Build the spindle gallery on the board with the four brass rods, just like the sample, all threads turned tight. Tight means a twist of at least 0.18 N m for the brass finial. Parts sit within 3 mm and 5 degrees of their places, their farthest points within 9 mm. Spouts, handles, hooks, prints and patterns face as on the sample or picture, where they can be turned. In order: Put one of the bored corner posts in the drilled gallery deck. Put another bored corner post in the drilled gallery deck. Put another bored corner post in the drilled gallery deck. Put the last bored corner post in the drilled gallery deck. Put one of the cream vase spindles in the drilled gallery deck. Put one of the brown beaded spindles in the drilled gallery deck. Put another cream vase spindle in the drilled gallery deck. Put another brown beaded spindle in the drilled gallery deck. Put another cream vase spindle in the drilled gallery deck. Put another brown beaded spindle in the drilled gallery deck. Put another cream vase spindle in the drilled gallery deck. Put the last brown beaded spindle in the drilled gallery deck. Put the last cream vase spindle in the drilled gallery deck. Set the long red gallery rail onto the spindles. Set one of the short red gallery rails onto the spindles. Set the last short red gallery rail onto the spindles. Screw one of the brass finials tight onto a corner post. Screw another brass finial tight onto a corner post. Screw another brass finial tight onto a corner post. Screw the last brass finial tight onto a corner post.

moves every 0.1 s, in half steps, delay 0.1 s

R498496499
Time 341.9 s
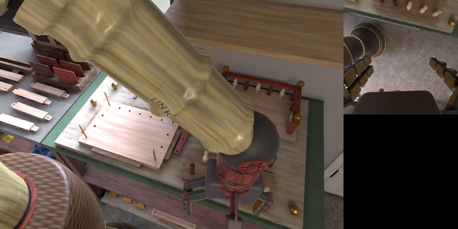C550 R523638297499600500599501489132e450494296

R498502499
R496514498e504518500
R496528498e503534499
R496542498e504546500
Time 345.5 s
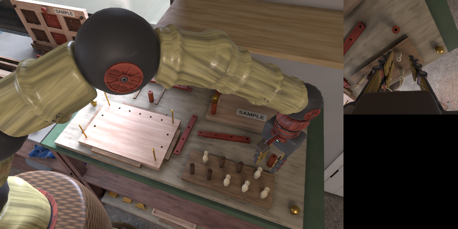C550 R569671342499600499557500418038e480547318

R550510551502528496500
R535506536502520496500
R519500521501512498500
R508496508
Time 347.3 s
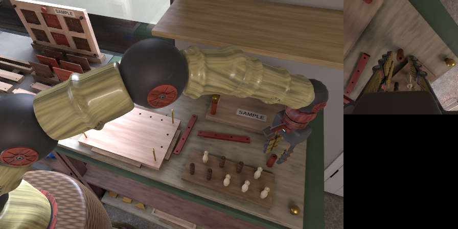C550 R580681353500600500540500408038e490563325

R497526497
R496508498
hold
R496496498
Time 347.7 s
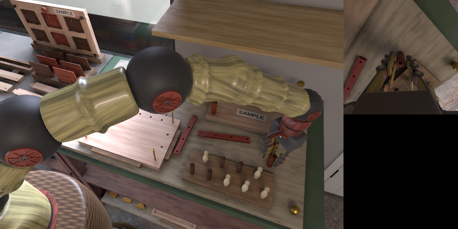C550 R580687353500600500539500408022e491566325

hold
hold
R499492497
R496474498
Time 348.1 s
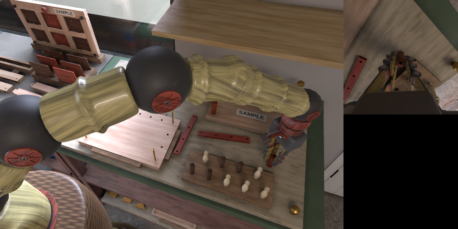C550 R580687353500600500539500408020e491566325

R492450499
R474424500
R452414500500502500500
R426424502499506502500
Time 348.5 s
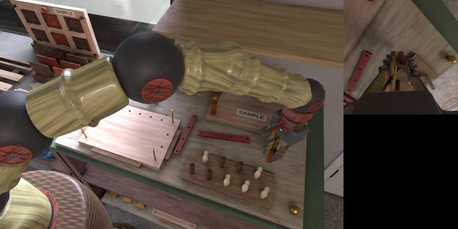C550 R577676353501600501539500408019e488559325

R405446504499508502500
R394468504499508502500
R390476504499508502500
R388480504499508502500
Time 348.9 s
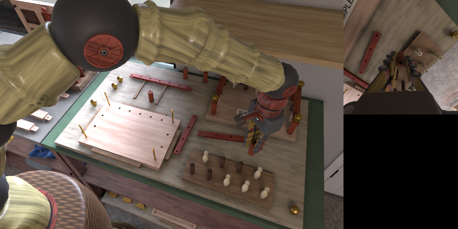C550 R556666354501600500534500406019e474542324

R388480504499508502500
R388480504501508503500
R390480504501508503500
R390480504499508502500
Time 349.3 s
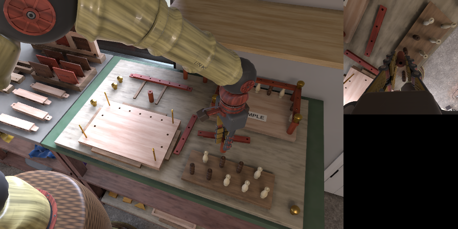C550 R533662356501600500528500404019e458529322

R388480504499508502500
R390478504501508503500
R388480504501508503500
R390480504501508503500
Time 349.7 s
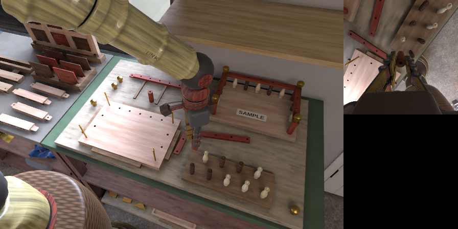C550 R509658357501600500523500403019e442520320

R390480504499508502500
R398480506499508502500
R408482503500508504500
R432486502
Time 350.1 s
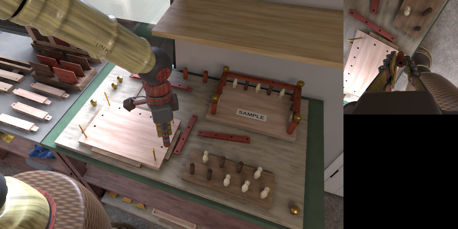C550 R487655358502600500517499401019e426513316

R456490501501502503500
R480494501
hold
hold
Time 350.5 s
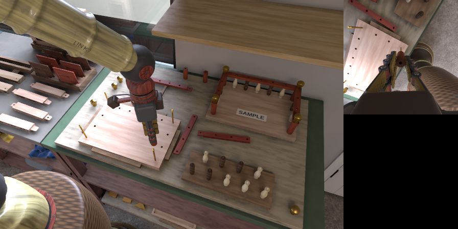C550 R479653358500600500515500401019e419511313

hold
hold
R491516496
R484532496
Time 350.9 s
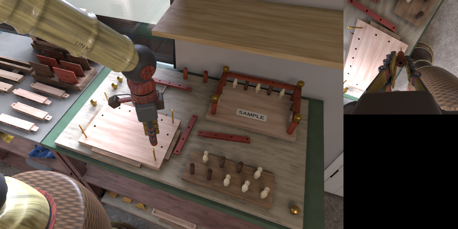C550 R479654358500600500515500401019e419511313

R487534495
R494522498
R499516497
R499518497
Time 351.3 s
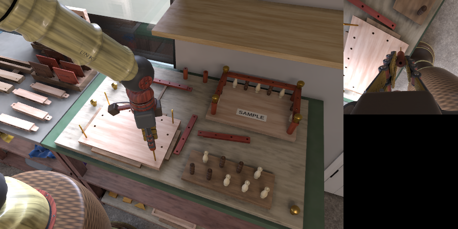C550 R477661358500600500515500401019e422513316

R498532499
R498548499
R498562499
R497568497
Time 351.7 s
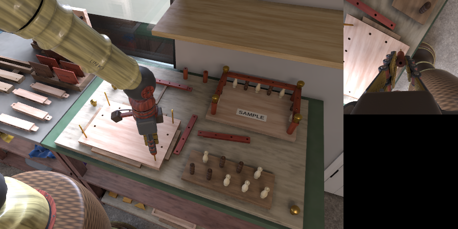C550 R477670358500600500515500401019e427516319

R497560497
R497544497501502498500
R498520499
R496504498
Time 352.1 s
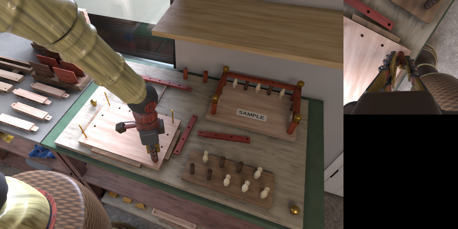C550 R477682358500600500514500401020e435522325

hold
hold
R497500497500500500518
hold
hold
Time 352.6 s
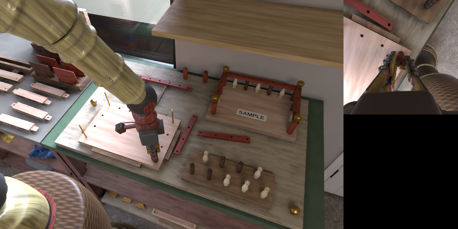C550 R477682358501600500514500401019e435522325

hold
hold
R498496499
hold
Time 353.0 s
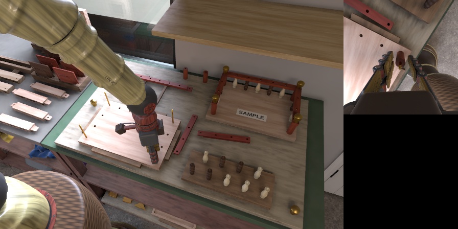C550 R477682358500600500514500401038e435523325

hold
hold
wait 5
R498486499
R498464499
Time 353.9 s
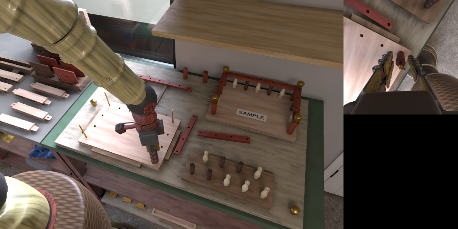C550 R477682358500600500514500401038e435523325

R496440500
R491422501
R479432513
R461462532
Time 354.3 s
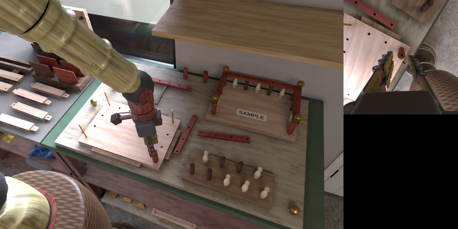C550 R476669359501600500514500401037e428517320

R449490555
R449506581
R462512597500500500500
R480512606
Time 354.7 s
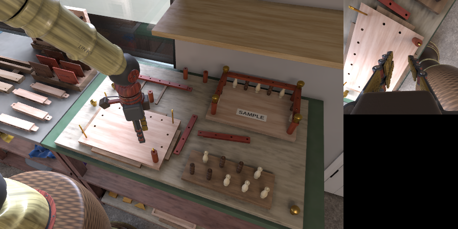C550 R467667373501600499514499401038e422516323

R494510608500500500500
R503512609
R507512609
R509512610503500499500
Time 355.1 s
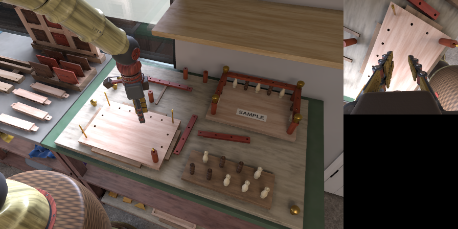C550 R466670396502600498514498401037e426521338

R509512610
R508512612
R509510605503500499500
R507510598
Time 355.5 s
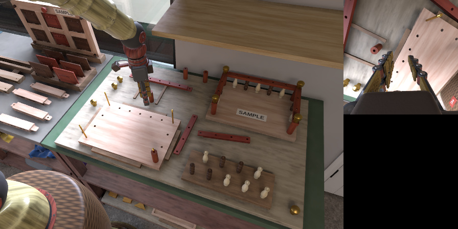C550 R468674420502600498514498401038e429530353

R505508578
R503504555502500496500
R501500529
R500496511503500499500
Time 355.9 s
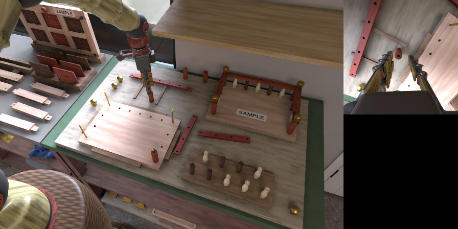C550 R469676436504600498514497401038e431538364

hold
hold
hold
R501512498502498501500
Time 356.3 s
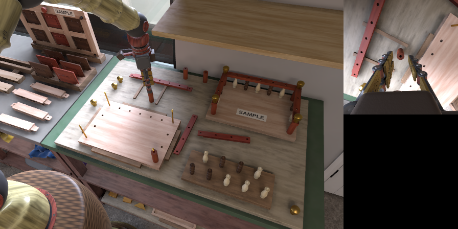C550 R469676436503600498514498401038e431539365

R501526498501498503500
R500538496501500503500
R501540498503500503472
R499534497
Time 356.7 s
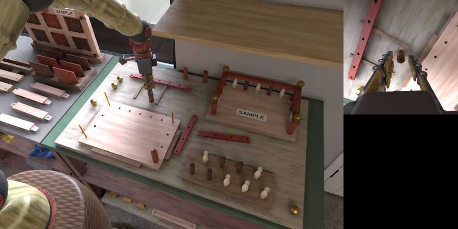C550 R470681436502600499515499401038e432542367

R499520497501500503500
R497508497
hold
hold
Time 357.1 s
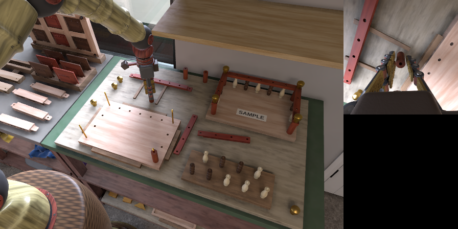C550 R470687436500600500515500401023e434545368

hold
hold
R498492499
R495476496
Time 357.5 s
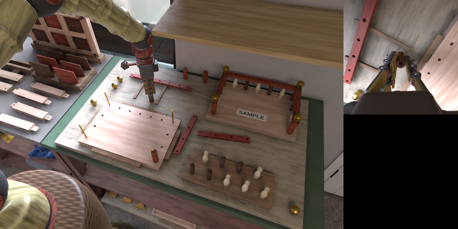C550 R470687436500600500515500401019e434545368

R489456489500502500500
R466446471500508500500
R444448453500514500500
R427454440500518500500
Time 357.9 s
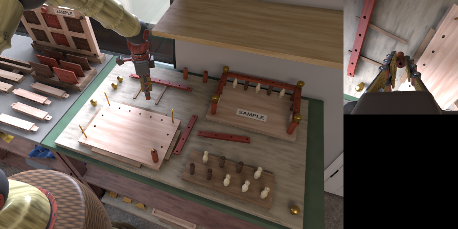C550 R465679432500600500511500401019e431539364

R421458435500520500500
R418464432497520501500
R420464432497520501500
R420464432497520501500
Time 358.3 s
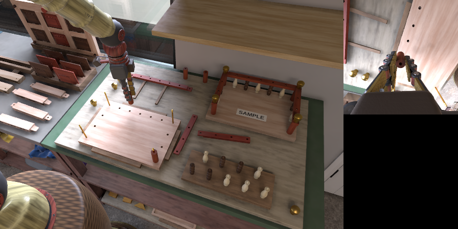C550 R449670418501600501496501400019e421527352

R418464432499520502500
R418464432499520502500
R418462432498520504500
R418462432498518504500
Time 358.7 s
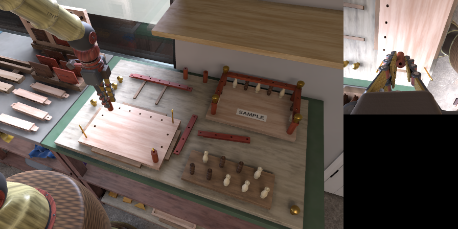C550 R431663404501600501481501402019e410517338

R420464432497518501500
R425466435497518501500
R435470443498516504500
R452476459498512504500
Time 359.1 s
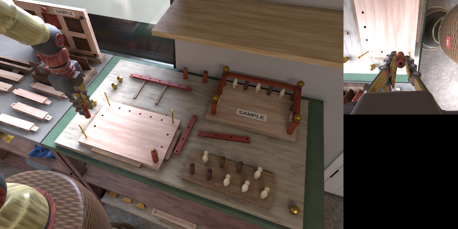C550 R414656390501600500468501405019e401511321

R470484473499508502500
R487492488
R497496497499502502500
hold
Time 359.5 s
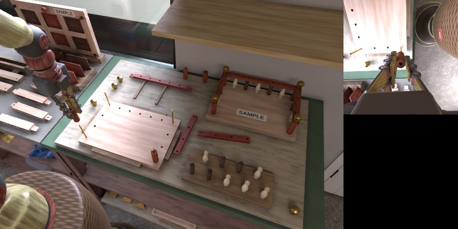C550 R409654385501600500463500407019e398509313

hold
hold
hold
hold
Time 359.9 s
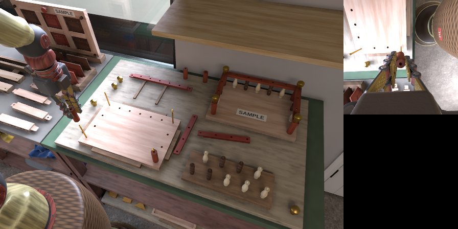C550 R409654385500600500463500407019e399509314

R503498497
hold
hold
hold
R499516497
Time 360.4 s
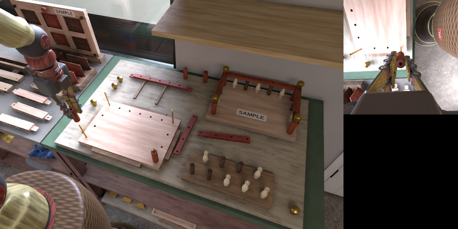C550 R409654385500600500463500407019e399509314

R497532497
R497534497
R499522497
R502516496
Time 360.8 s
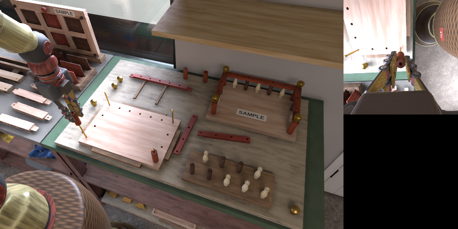C550 R408659385500600500463500407019e399510318

R502518496
R502532496
R503548499
R503564499
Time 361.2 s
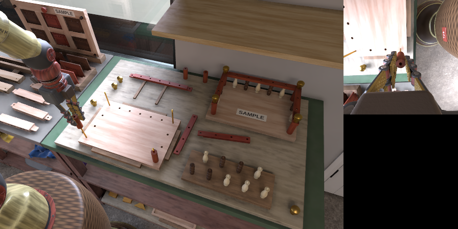C550 R408665385500600500463500407019e400512322

R501570498
R501560498
R502544496
R502522496
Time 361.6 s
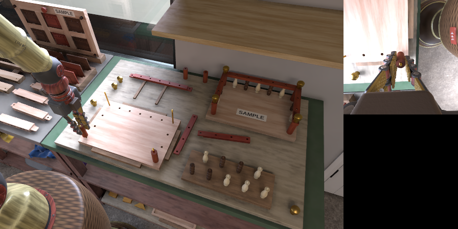C550 R408679385500600499463499407019e401519335

hold
hold
R501500498500500500519
hold
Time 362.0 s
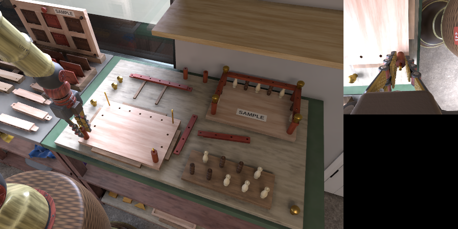C550 R408682385500600500463500407019e402520337

hold
hold
hold
hold
hold
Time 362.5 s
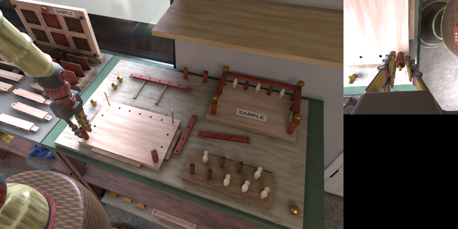C550 R408682385500600500463500407023e402520337

hold
hold
hold
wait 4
R502484496
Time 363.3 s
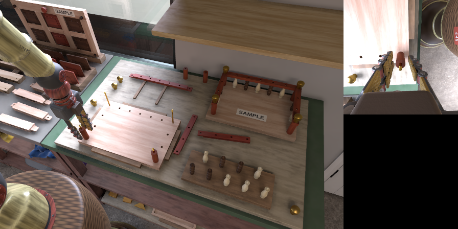C550 R408682385500600500463500407038e402520337

R502464496
R504438500
R507418503
R521422517499498497500
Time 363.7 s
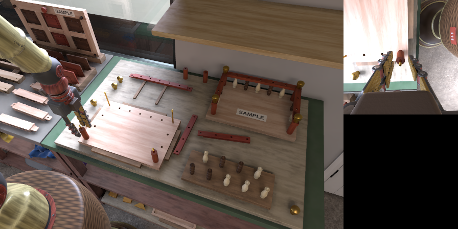C550 R408675385500600500463500407038e401517331

R542448535496496494500
R561478556494496493500
R576498568495494491500
R581508570497492490500
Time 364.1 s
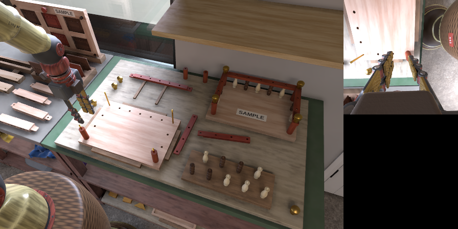C550 R414664390503600499464500407038e402514329

R583510571498494488500
R583508571498494488500
R581508570498492488500
R581510570498492488500
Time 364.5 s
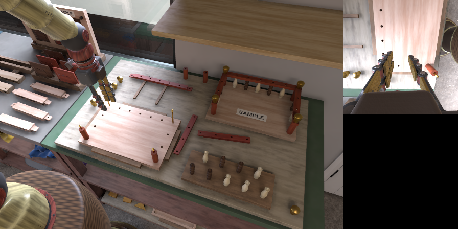C550 R434666408510599496469499405038e409520343

R582510573500494489500
R582510573501494487500
R581510572499492487500
R581510572498492488500
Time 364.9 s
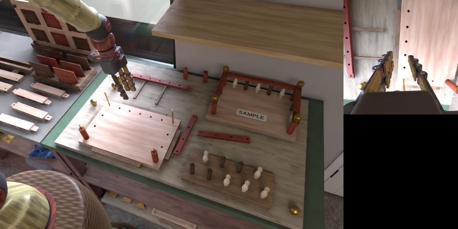C550 R451669424517598495474499403038e416528356

R582510573500494489500
R581510572501494487500
R581508572501492487500
R579508571501492487500
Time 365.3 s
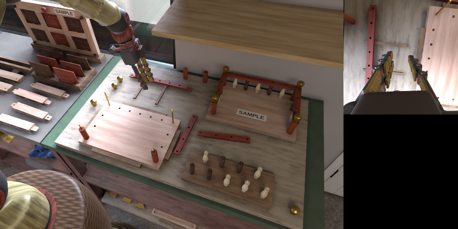C550 R469672440525597494478499402038e423538368

R580508574501492487500
R580510574499492487500
R581510572500494489500
R575508570500494489500
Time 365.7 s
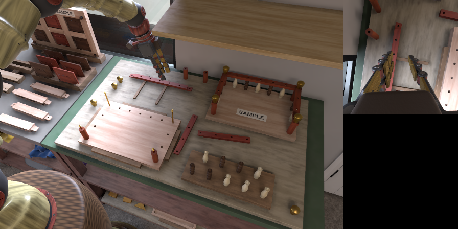C550 R487674456532594494483499401038e430552378

R570506566500492489500
R557506551502494490500
R538502535503496493500
R518498518502496494500
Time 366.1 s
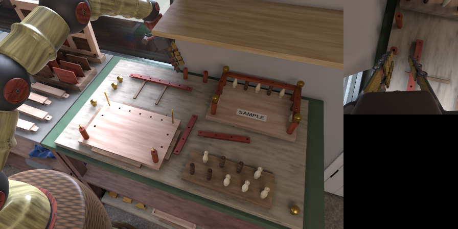C550 R502677470538592494487499401038e437567387

R506494507
R498496499
hold
hold
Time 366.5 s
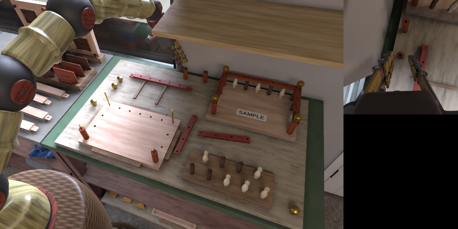C550 R505677473540591495489500401038e438569388

hold
hold
R494496500
hold
R496496498
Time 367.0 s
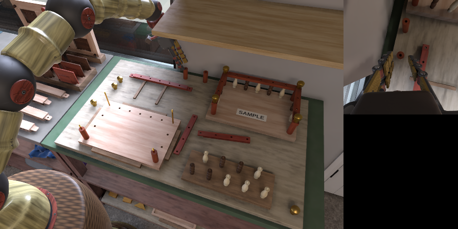C550 R505677473540591495489500401038e438569388

hold
hold
R503506497
R509518495
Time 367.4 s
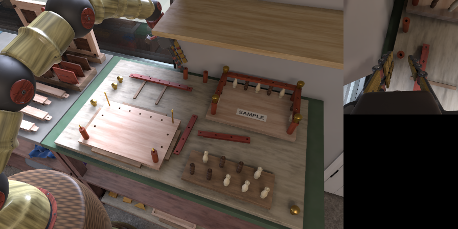C550 R505677473540591495489500401038e437570388

R513530495
R516532498500500500471
R512528496
R506516496
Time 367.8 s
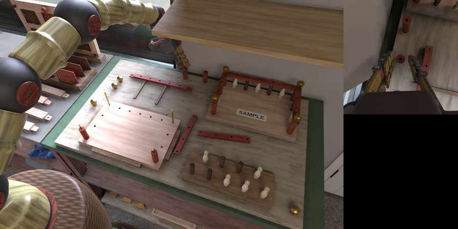C550 R508685472540591495489499401038e440575389

R502502496503500499500
hold
hold
hold
